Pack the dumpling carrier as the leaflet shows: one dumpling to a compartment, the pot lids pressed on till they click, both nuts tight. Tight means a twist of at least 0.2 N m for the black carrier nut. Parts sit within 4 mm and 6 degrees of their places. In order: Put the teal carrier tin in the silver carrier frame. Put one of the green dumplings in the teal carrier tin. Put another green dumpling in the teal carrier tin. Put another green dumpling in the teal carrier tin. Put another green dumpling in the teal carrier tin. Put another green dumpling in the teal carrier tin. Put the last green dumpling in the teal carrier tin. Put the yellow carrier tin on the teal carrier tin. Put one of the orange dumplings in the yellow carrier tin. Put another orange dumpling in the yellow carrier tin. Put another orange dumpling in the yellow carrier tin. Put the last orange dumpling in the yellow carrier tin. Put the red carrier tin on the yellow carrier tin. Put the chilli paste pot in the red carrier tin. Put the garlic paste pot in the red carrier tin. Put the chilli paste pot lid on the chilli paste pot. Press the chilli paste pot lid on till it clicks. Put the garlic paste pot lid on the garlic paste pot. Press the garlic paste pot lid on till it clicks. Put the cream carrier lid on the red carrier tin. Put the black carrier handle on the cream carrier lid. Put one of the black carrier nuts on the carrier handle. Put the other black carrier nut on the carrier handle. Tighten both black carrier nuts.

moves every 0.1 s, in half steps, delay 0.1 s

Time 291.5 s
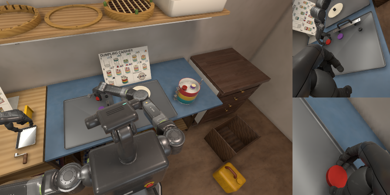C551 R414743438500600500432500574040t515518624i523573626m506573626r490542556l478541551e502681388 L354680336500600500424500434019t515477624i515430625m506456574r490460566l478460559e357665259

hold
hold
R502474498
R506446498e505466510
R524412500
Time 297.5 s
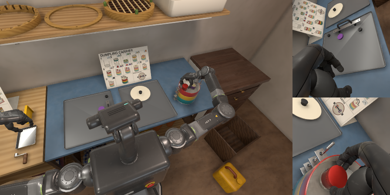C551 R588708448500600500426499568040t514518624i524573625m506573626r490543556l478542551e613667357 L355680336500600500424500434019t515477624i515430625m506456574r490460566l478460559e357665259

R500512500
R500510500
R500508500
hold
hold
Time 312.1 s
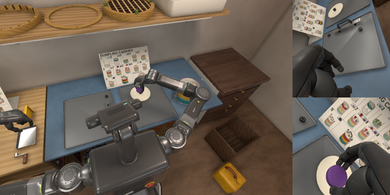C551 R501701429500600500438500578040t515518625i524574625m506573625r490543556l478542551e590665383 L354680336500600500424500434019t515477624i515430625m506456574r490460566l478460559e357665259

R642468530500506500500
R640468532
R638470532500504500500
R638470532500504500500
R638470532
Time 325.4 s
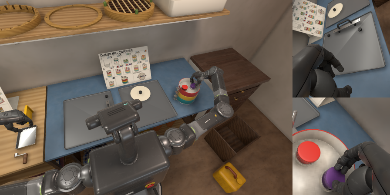C551 R606708454500600501446499584018t515530624i524563626m506563625r490540566l479539560e612667359 L355680336500600500424500434019t515477624i515430625m506456574r490460566l478460559e357665259

R500524500
R500502502i500500499
hold
R502502504
hold
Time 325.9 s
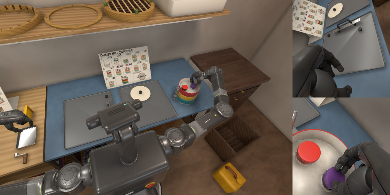C551 R606708454500600500446499584019t515530624i524563625m506564625r490540566l479539560e611668359 L355680336500600500425500434019t515477624i515430625m506456574r490460566l478460559e357665259

Rt500501500i500500501
hold
R500494500t500494500i500505500m500505500
R500478500t500487500i500511500m500511500
R498450502t500484500i500512500m500512500
R492416501t500491500
R472404500500498500500t500498500
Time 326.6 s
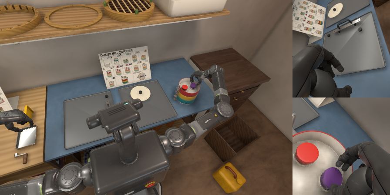C551 R606704454500600500446499584039t515519624i524573625m506573625r490540566l479539560e611667360 L355679336500600500424500434019t515477624i515430625m506456574r490460566l478460559e357665259

R432414499500496500500
R394446500
R367486502500494498500
R359518502500492500500
R358536502498492500500
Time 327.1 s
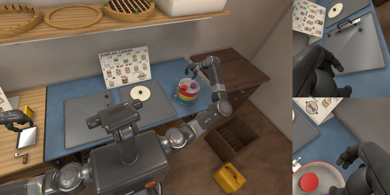C551 R588689454500600501444499583044t515517624i524576625m506576625r490540566l479539560e609665363 L355680336500600500424500434019t515477624i515430625m506456574r490460566l478460559e357665259

R359538502498494502500e482502527
R358536502500494502500
R359534502500494502500
R360536500500492500500
R358538502500492500500
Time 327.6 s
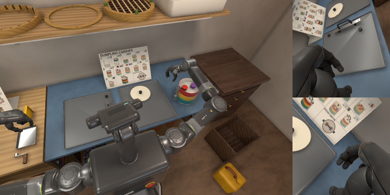C551 R554697454500600500439500580044t515517624i524576625m506577625r490540566l479539560e604667369 L355680336500600500424500434019t515477624i515430625m506456574r490460566l478460559e357665259

R359536502502494500500e446508554
R359536502502494500500e440508554
R360534500500492500500e432508555
R366542500500492502500
R382562501
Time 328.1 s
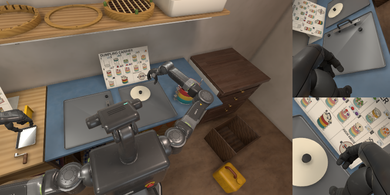C551 R519707455500600500434500575044t515517624i524576625m506577625r490540566l479539560e590669383 L355680336500600500424500434019t515477624i515430625m506456574r490460566l478460559e357665259

R410578501502496500500
R452582498
R486566499
R504536498
R504510498
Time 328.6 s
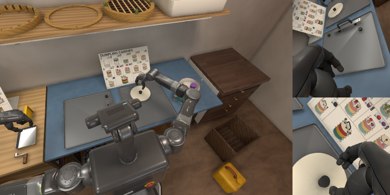C551 R499724455501600500432500573044t515517624i524576625m506577625r490540566l479539560e578676390 L354680336500600500424500434019t515477624i515430625m506456574r490460566l478460559e357665259

hold
hold
hold
hold
R504498500
R506498498
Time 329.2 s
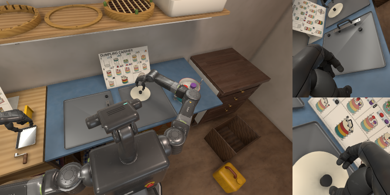C551 R500725455500600501432500573044t515517624i524576625m506577625r490540566l479539560e579677389 L354680336500600500424500434019t515477624i515430625m506456574r490460566l478460559e357665259

hold
hold
hold
R500520500
R500544500
R502562498e494520500
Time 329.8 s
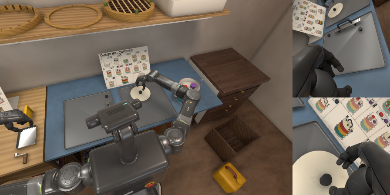C551 R500726455500600501432499573044t515517624i524576625m506577625r490540566l479539560e579677389 L354680336500600500424500434019t515477624i515430625m506456574r490460566l478460559e357665259

R502562498e496518498
R502550500
R502538498
R502518500
hold
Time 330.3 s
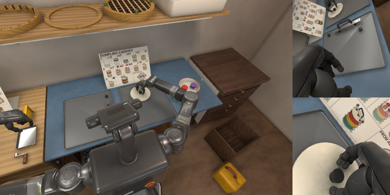C551 R500740455500600501432500573044t515517624i524576625m506577625r490540566l479539560e578682389 L355680336500600500424500434019t515477624i515430625m506456574r490460566l478460559e357665259

hold
hold
Rt499506500i500495500m500495500
hold
Ri500495500m500495500
Rt500505500i500495500m500495500
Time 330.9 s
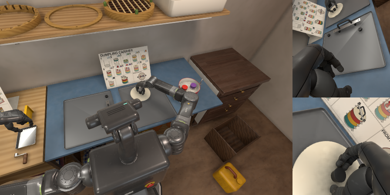C551 R500741455500600501432500573036t515521625i524572625m506572625r490540566l479539560e578682389 L354680336500600500424500434019t515477624i515430625m506456574r490460566l478460559e357665259

Rt500505500i500495500m500495500
Rt500505500i500495500m500495500
Rt500505500i500495500m500495500
Rt500506500i500495500m500495500
Rt500506500i500499500m500495500
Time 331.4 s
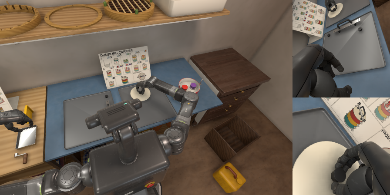C551 R500740455500600501432500573023t515527625i524565626m506565626r490540566l479539560e578682389 L354680336500600500424500434019t515477624i515430625m506456574r490460566l478460559e357665259

R502500498t500501500i500498500m500499500
Rt501509497i499495498m500496498r500500499l500500499
Rt502517494i498490497m500492496r500500497l501500497
Rt502520493i498489496m500490495
Rr500500497l501501497
Rt502519494r500500497l501500497
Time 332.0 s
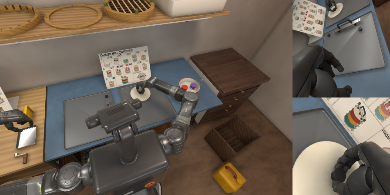C551 R500741455500600501432500573018t515530624i524563625m507563625r490540563l479539557e578682389 L354680336500600500424500434019t515477624i515430625m506456574r490460566l478460559e357665259

Rt502520494i498489497r500500497l500500498
Rm499490496r500500497l500500498
Rr500500497l500500498
hold
R502494500r499501498l500501498
